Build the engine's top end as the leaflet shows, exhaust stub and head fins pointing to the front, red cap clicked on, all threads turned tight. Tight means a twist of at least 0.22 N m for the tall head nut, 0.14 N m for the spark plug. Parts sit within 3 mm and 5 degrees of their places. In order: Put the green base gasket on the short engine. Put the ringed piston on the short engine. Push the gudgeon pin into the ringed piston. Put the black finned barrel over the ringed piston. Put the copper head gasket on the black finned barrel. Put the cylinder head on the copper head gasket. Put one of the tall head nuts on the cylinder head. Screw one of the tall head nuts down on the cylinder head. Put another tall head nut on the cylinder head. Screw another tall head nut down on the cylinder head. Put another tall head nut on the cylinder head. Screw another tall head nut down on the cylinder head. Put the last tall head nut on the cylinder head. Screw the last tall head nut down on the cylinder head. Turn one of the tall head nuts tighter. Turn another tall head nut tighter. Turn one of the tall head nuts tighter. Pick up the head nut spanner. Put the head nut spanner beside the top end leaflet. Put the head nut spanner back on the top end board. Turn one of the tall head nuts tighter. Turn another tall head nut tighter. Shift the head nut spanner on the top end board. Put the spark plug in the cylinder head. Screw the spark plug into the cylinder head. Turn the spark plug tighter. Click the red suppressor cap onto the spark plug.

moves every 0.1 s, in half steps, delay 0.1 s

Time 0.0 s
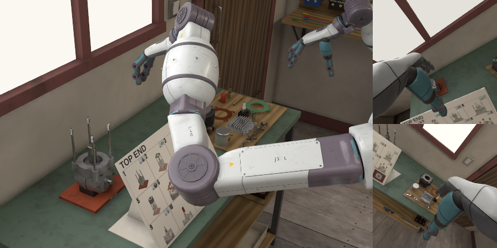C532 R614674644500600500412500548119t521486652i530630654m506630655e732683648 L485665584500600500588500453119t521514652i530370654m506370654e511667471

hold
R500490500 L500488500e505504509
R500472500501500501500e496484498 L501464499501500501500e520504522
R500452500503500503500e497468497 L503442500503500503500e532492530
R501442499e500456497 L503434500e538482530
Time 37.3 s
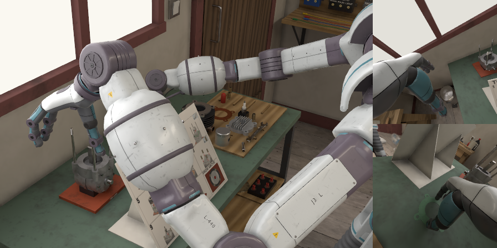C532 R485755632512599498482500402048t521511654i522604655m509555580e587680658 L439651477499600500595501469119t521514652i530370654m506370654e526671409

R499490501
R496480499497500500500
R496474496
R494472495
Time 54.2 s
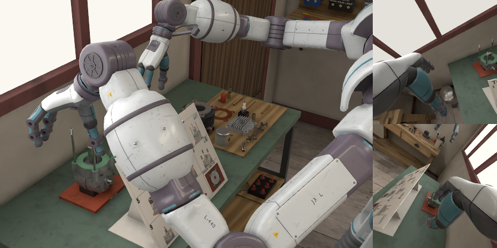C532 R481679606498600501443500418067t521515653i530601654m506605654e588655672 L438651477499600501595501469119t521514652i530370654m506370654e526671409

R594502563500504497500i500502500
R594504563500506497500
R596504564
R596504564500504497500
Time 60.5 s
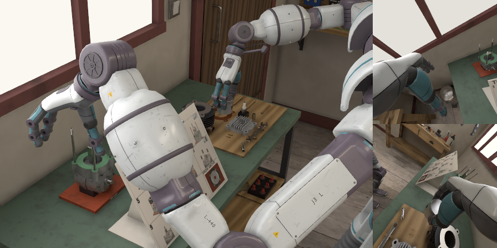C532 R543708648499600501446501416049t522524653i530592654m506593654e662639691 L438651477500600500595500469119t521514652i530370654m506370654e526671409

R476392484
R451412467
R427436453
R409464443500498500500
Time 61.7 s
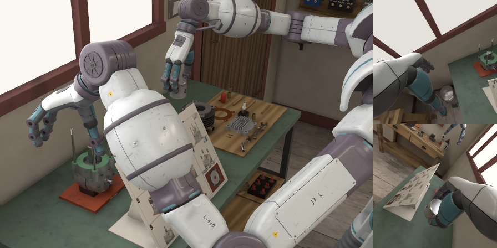C532 R497680616501600500447501415049t522524653i530592654m506593654e609653683 L438651477500600500595500469119t521514652i530370654m506370654e526671409

R404486436e397502450
R404486436e401498446
R404486436e403494443
R404484436e406490437
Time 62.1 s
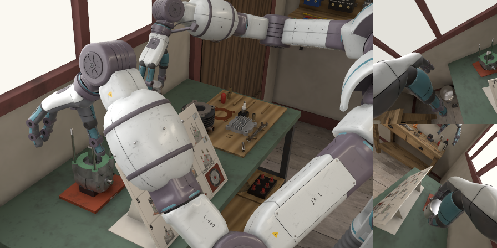C532 R477677603501600500448500414049t520523653i530591654m506593654e587653672 L438651477500600500595500469119t521514652i530370654m506370654e526671409

R404488436500498503500e409488434
R404484436
R404486436t502524495i500485497
R404486436
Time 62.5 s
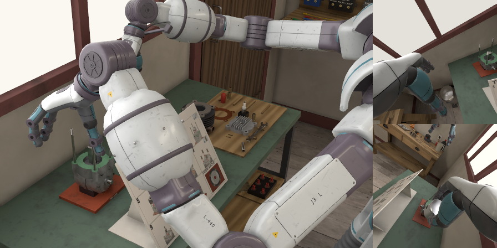C532 R456674589501600500449500414049t520523653i530591654m506593654e567651658 L438651477500600500595500469119t521514652i530370654m506370654e526671409

R405490439500500503500
R409506440500498503500
R418530448e440486417
R446564465e469510445
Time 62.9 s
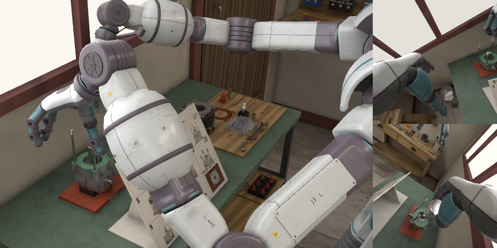C532 R437674576501600499450500413049t520523653i530591654m506593654e550646639 L438651477500600500595500469119t521514652i530370654m506370654e526671409

R474588487e494534473
R494590500e507546493
R499566504e508536500
R500534503e506518503
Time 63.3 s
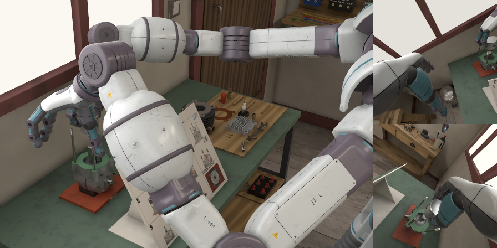C532 R431690573500600500450500413049t520523653i530591654m506593654e546651630 L438651477500600500595500469119t521514652i530370654m506370654e526671409

hold
Rt503524495
hold
hold
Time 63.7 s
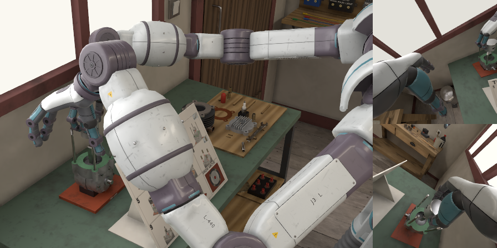C532 R431693573499600500450500413049t521523653i530591654m506593654e547653630 L438651477499600500595501469119t521514652i530370654m506370654e526671409

R501500501
hold
hold
R501514499
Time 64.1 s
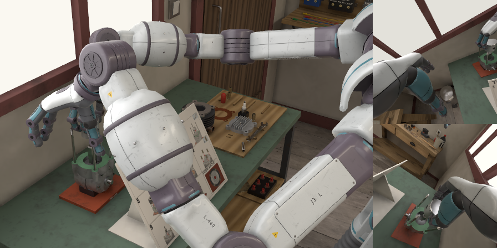C532 R432693573499600500450500413049t521523653i530591654m506593654e547653630 L438651477500600500595501469119t521514652i530370654m506370654e526671409

R501528499
R503538500501500499500
R503532500
R503518500501500501500
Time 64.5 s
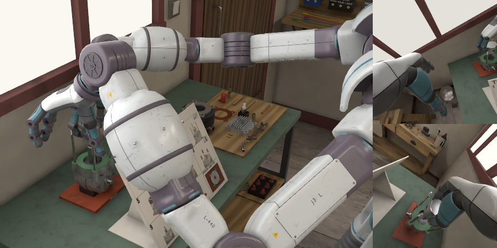C532 R432699573500600500450500413049t521523653i530591654m506593654e547656630 L438651477500600500595501469119t521514652i530370654m506370654e526671409

hold
hold
hold
hold
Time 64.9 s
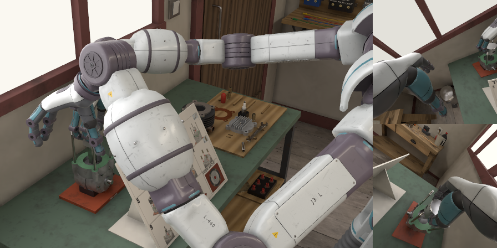C532 R432700573499600501450500413049t521523653i530591654m506593654e548657630 L438651477499600500595501469119t521514652i530370654m506370654e526671409

R499504499
R499508499
R500510500
R501510501
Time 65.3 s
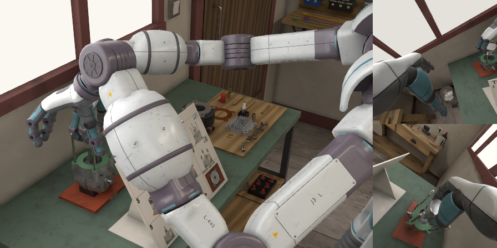C532 R432701573500600501450500413049t521523653i530591654m506593654e548657630 L438651477500600500595501469119t521514652i530370654m506370654e526671409

R501510501
R500510500
R500510500
R500510500
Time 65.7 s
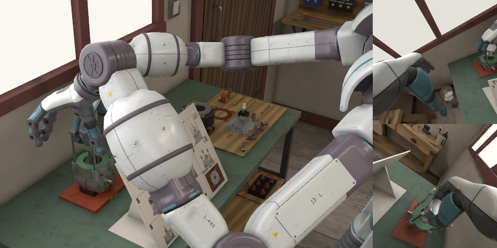C532 R432704573500600501450500413049t521523653i530591654m506593654e548659629 L438651477500600500595501469119t521514652i530370654m506370654e526671409

R500510500
R500510500
R500510500
R500510500
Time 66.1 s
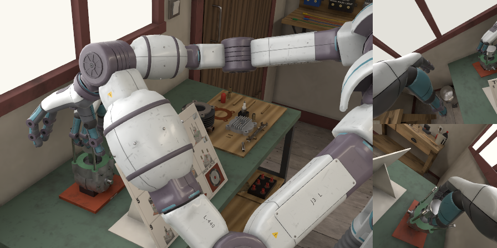C532 R432707573499600501450500413049t521523653i530591654m506593654e548660629 L438651477500600500595501469119t521514652i530370654m506370654e526671409

R500508500
R500510500
R500510500
R501510501
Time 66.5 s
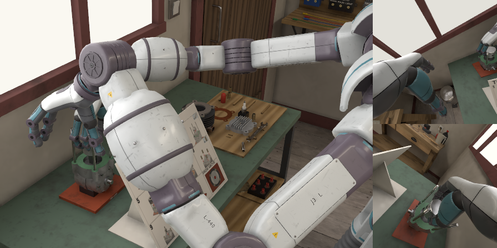C532 R432709573500600501450500413049t521523653i530591654m506593654e549661628 L438651477500600500595501469119t521514652i530370654m506370654e526671409

R501510501
R500510500
R500510500
R500508500
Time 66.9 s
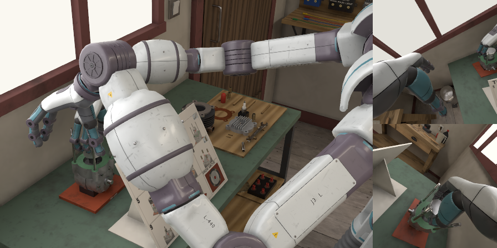C532 R432711573500600501450500413049t521523653i530591654m506593654e549662628 L438651477500600500595501469119t521514652i530370654m506370654e526671409

R500506500
hold
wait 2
Rt501512498i499492499m501496499
Rt501500500i500499500m500499500
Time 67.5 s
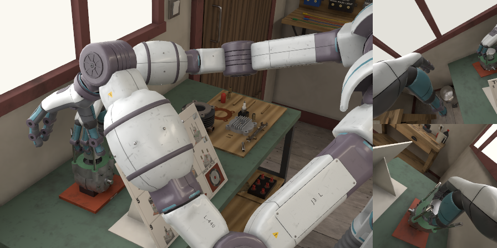C532 R432712573499600501450500413049t521523653i530591654m506593654e549662628 L438651477500600500595501469119t521514652i530370654m506370654e526671409

Rt500499500i500501500m500501500
hold
Rt499500500i500501500m500501500
Rt500499500i500501500m500501500
Rt500495500i500505500m500505500
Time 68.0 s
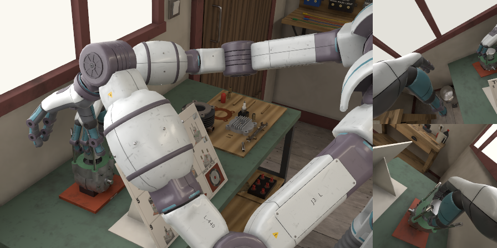C532 R432712573499600501450501413053t521520653i530593655m506595655e549662628 L438651477500600500595501469119t521514652i530370654m506370654e526671409

Rt500492500i500509500m500509500
Rt500494500m500507500
R500500500t500498500i500504500m500503500
hold
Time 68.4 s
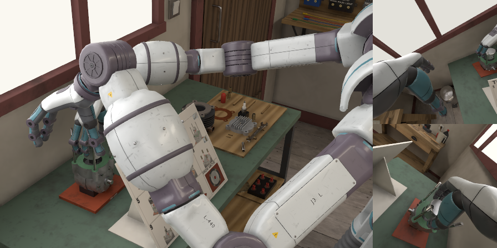C532 R432712573499600501450501413067t521514653i530601655m506602655e549662628 L438651477500600500595501469119t521514652i530370654m506370654e526671409

Rm500499500
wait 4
R500496500
R500488500
R500472500e498482509
R500454500e498474511
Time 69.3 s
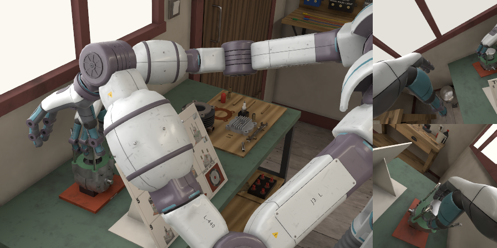C532 R432711573499600501450500413067t521515653i530602655m506602655e549662628 L438651477500600500595501469119t521514652i530370654m506370654e526671409

R501432501e495466512
R500412500e492460512
R500410500e492458509
R501428499e492466506
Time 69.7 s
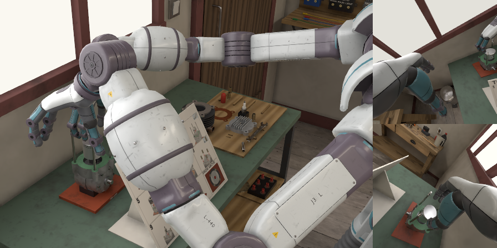C532 R432695573499600501450500413067t521515653i530602655m506601655e548655630 L438651477499600500595501469119t521514652i530370654m506370654e526671409

R500454500
R500480500
hold
hold
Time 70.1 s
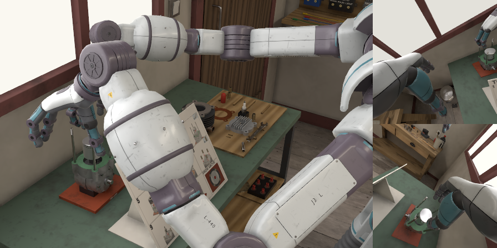C532 R432687573499600501450500413067t521515653i530602655m506601655e547650631 L439651477500600500595500469119t521514652i530370654m506370654e526671409

hold
R500500500
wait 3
Li499500500m500508500
Li496500500m500532494
Li493500499m501562471
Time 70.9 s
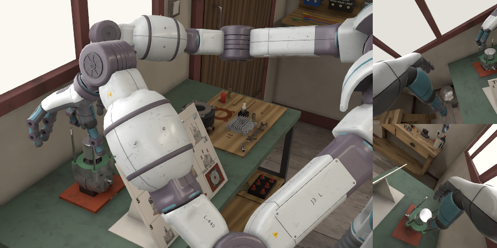C532 R432687573499600501450500413067t521515653i530602655m506601655e547650631 L438651477500600500595501469119t521514652i530370654m506371654e526671409

Li493500499m502565445
Lm502541451
hold
Lm501503491
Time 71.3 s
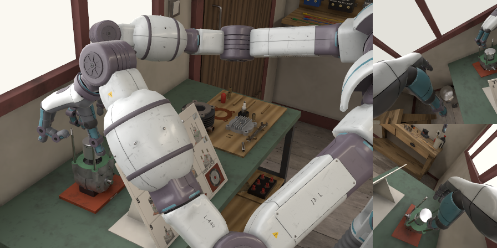C532 R432687573499600501450500413067t521515653i530602655m506601655e547650631 L438651477500600500595501469088t521514652i523371653m507439615e526671409

Lm501501493
hold
Rt500501500i500499500m500499500 L501500501t500499500i500508502
R512488516t500504500i500495500m500495500 L514504520500502500500t500496501i500511502
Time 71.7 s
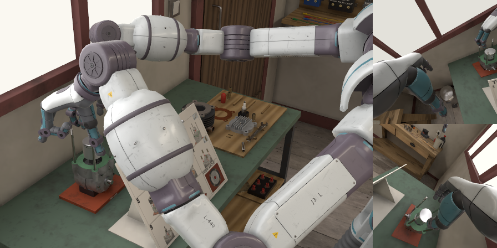C532 R432687573499600501450500413067t521515653i530602655m506601655e547650631 L438651477500600500595501469085t521514652i522371653m509445594e526671409

R532472537t500505500 L531508544500504500500t500493501i500514501
R550468564500502500500t500502500i500499500m500499500 L549510568500506500500t500490501i500512500
R564476582499504499500t501509499i500495499m500497499 L561510584500508500500t500489501i500511500e494510519
R570490593499508499500t500501500i500499500m500499500 L566514594499508499500t500489500i500510500e492494509
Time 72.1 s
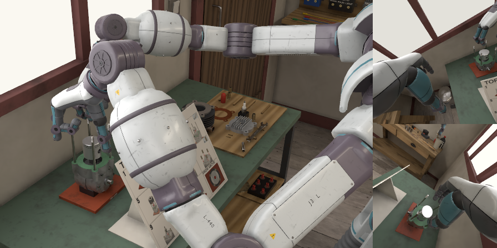C532 R436684577499600501450501413059t521518653i530597655m506597655e551650639 L442652482499600501595501467073t522508653i522384654m509445593e526673412

R570500592499508499500t500505500i500496500m500497500 L565514593499508499500t500489500i500511494e488496513
R569504591499508499500t500497500i500501500m500500501 L564514590501510499500t500489500i501511489e485488511
R569510591499508499500 L566518591501510499500t500491498i502510484e483492519
R569506591500508500500m500501500 L564514590501508499500t500490492i502509486e481500534
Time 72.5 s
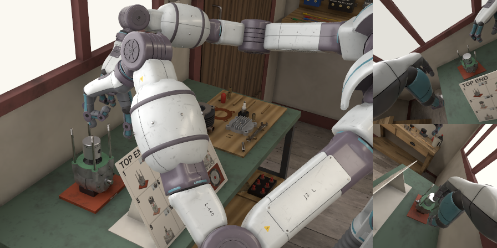C532 R452682599499600501445500417052t521522653i530595655m506596655e567653656 L457656504499600500592501461049t522493653i522401649m509445593e524672415

R570504593499508499500 L565512593501508499500t502489485i502509491e476492532
R569506594500508497500 L566516591501510499500t502489482i501509497e474490535
R569508594500510497500e584496556 L566514591501510499500t502491487e474500550
R567506590499510499500e586492551 L566516591501510499500t501492493i501505500e472492550
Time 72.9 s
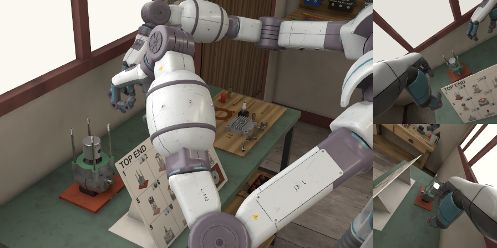C532 R467683618499600501440500420056t521520653i530596654m506596655e584655670 L471659524499600500589501455029t524479640i525412635m509445593e519671421

R569504591499508499500e587492546 L563514591500508500500t500491498i501504500e470486551
R570508592499508499500e584494541 L564514590500508500500t500492500e469486556
R570508593501508499500e586492536 L566516591501510499500t500496500i500502500e469482558
R569506591500508500500e585488534 L565514593501510499500t500498500e472490567
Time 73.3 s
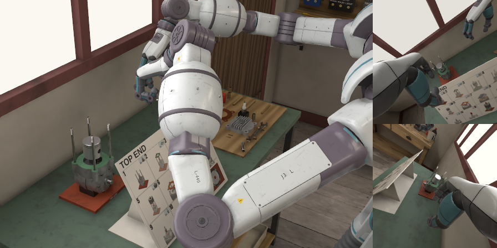C532 R481685637499600500435500424056t521520653i530596654m506596655e603653680 L484662543499600500587501450016t524469633i526418635m509445593e512669432

R569504591499508499500e584484529 L563516591501508499500t500498500e474492574
R569508591499508499500e582484525 L564518590501506499500t500499500e473482572
R567506593501508499500e582482522 L564518590500506500500t500499499i500503499m500500499e476488578
R569506591501508499500e579478520 L566518589500506500500i500501500m499500500e482490583
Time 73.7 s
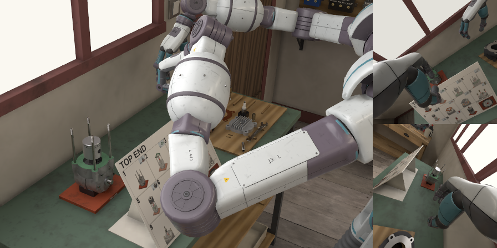C532 R496686656499600500430499428056t521520653i530596654m506596655e621650687 L498665563500600500583500445013t524466634i526419635m509445593e506666447

R570508593499510499500 L566522589501506499500t500499500i500499500e480482582
R569504594499510499500 L563522589i500499500m500500501e485484586
R569506591500508500500 L566526589i500499500e495500595
R567506590500508500500 L566526588500502500500e494484594
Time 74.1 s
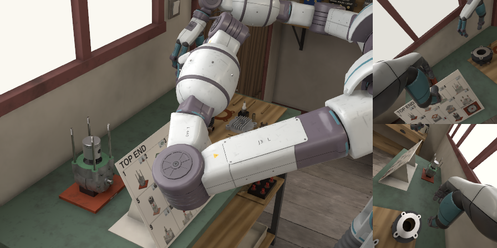C532 R510687676499600500426499433056t521520653i530596654m506596655e638646691 L511670582500600500581500442012t524465633i526419635m508445593e502663465

R570506593500508500500 L566526589e495476590
R570506593501508499500 L564526587e504492595
R569506591501510499500 L566528589e510496597
R569508591499510499500 L564534587e502462591
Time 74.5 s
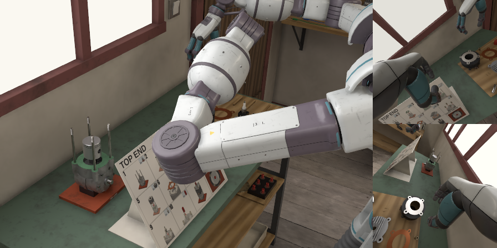C532 R523688693499600500423499437056t521520653i530596654m506596655e652640692 L523675598500600500581500441012t524465633i526419635m509445593e502660486

R569506591500508500500 L564538584501498501500e496426585
R569506591500508500500 L562550577503494500500e503434583
R569506591500508500500 L559560572503490500500e520482585
R569506591501508499500 L555572565503486500500e536526583
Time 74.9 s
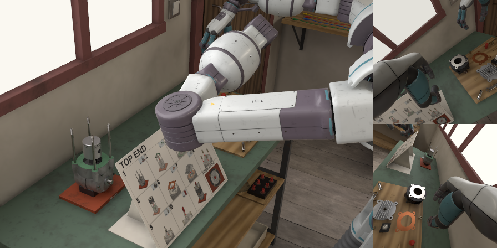C532 R539689714499600500418499443056t521520653i530596654m506596655e662634692 L538684618499600500582501443012t524465633i526419635m509445593e502649505

R566506589501508499500 L550580558501482501500e542546578
R555504573501508499500 L545588549501478501500e548554570
R541504553500506500500 L542596540501476501500e550560558
R523502529 L537602531503474503500e556574548
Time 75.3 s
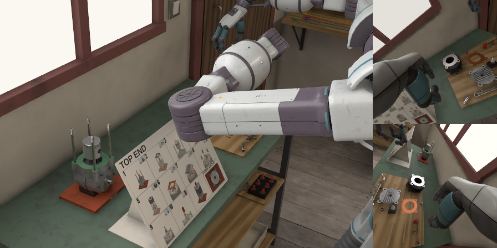C532 R552690733499600500415499447056t521520653i530596654m506596655e667631692 L549700631499600500589501454012t524465633i526419635m509445593e511657522

R509500511501502499500 L532606524502472504500e560584538
L531608520501472501500e560580535
L528606520501472501500e567582530
L528606520502472504500e579594523
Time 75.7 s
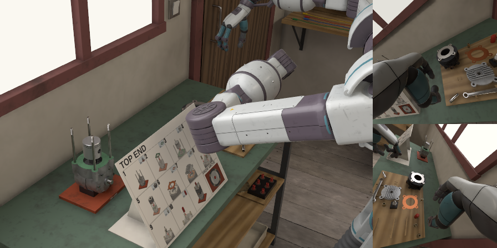C532 R555691736499600500414499449056t521520653i530596654m506596655e668630692 L556722637498600501596502472012t524465633i526419635m509445593e523673531

L529604518502472504500e586596518
L525588514502476504500e580582510
L518566510500482503500e561558507
L510536507501490501500
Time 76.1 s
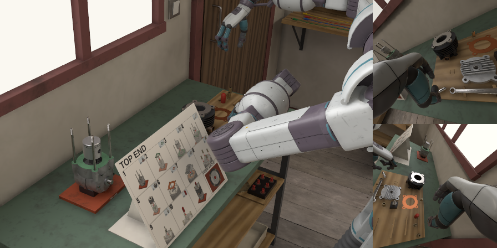C532 R555691736499600500414500449056t521520653i530596654m506596655e668630692 L561743641496600500600504491012t524465633i526419635m509445593e539691535

L501514501
hold
hold
hold
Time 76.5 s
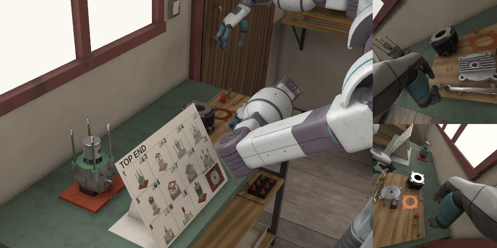C532 R555691736499600500414500449056t521520653i530596654m506596655e668630692 L562748642495600501600505496012t524465633i526419635m509445593e544695536

hold
L497518500e514520494
L493534499499498501500e528534487
L493538496e523532489
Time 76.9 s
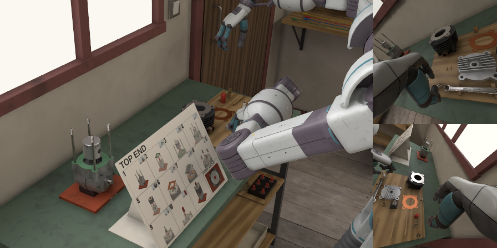C532 R555691736499600500414500449056t521520653i530596654m506596655e668630692 L562750642496600500600504496012t524465633i526419635m509445593e544696535

L496528499
L499528499
L500524500
L500514500
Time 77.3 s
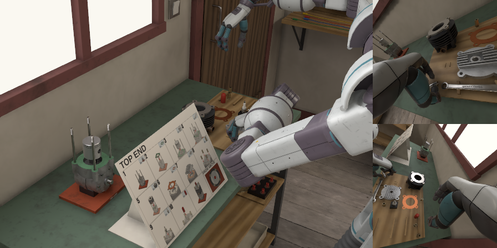C532 R555691736499600500414500449056t521520653i530596654m506596655e668630692 L561756641495600500600505497012t524465633i526419635m509445593e548701534

hold
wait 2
L500502500
hold
L500502500
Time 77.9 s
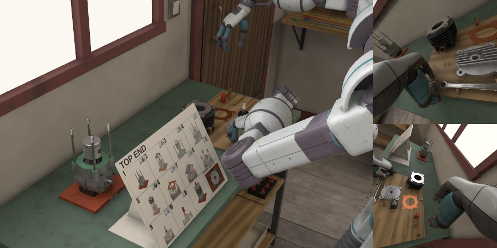C532 R555691736499600500414500449056t521520653i530596654m506596655e668630692 L561758641495600500600505497012t524465633i526419635m509445593e549701533

L500502500
L500504500
L500504500
hold
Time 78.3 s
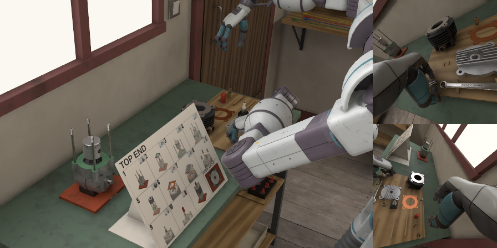C532 R555691736499600500414500449056t521520653i530596654m506596655e668630692 L561758641495600500600505497012t524465633i526419635m509445593e549702533

hold
Lt500498500i500501500
Lt500495500i501505500
hold
Li501505500
Li500505500
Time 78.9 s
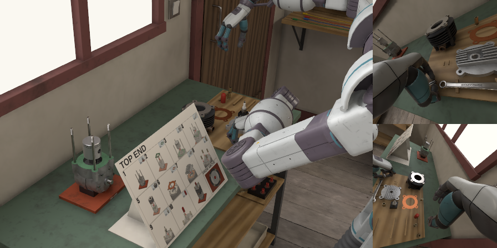C532 R555691736499600500414500449056t521520653i530596654m506596655e668630692 L561759641495600500600505497008t524462633i526422635m509445593e549702533

Lt500498500
Lt500498500i500505500
Lt500496500i501505500
Lt500496500i500500501
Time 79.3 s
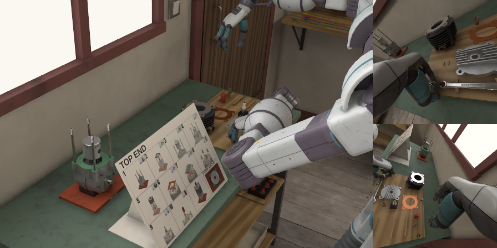C532 R555691736499600500414500449056t521520653i530596654m506596655e668630692 L561759641495600500600505497002t524459634i527428635m509445593e549702533

L500502500t500497498i500502498m500500499
L500504500t501493496i501506496m500501496
Lt501491495i502511494
Li502510495m500500496
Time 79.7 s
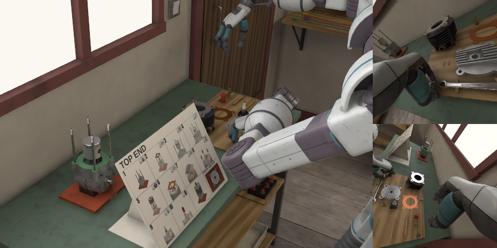C532 R555691736499600500414500449056t521520653i530596654m506596655e668630692 L561759641495600500600505497000t524457633i527429635m509446592e549702533

Lt501490496i502511495m500500496
L500502500m500500496
Lm500500496
Lm500500496
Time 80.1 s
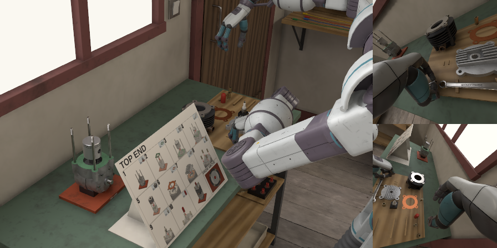C532 R555691736499600500414500449056t521520653i530596654m506596655e668630692 L561759641495600500600505497000t524457633i527429635m509446587e549702533

hold
L500504500i502511494m500500496
hold
L500502500
